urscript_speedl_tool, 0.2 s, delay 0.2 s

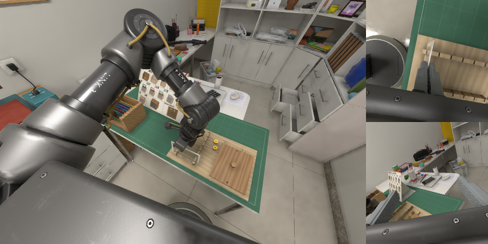R 529 262 131, -27 7 96, 96 15 26, 110. L -15 521 298, -26 96 14, 49 0 87, 2. Base. Head 18 49. Camera 645, 0 76 65, 100 0 0

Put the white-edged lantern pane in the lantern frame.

speedl(in_tool([0.000, 0.000, 0.000, 0.00, 0.00, 0.00]), a=5) # right
rq_move(0) # right
speedl(in_tool([0.023, 0.000, -0.058, 0.00, 0.00, 0.00]), a=5) # left
rq_move(255) # left
set_base([0.000, 0.000, 0.00])
set_head([0.00, 0.00])
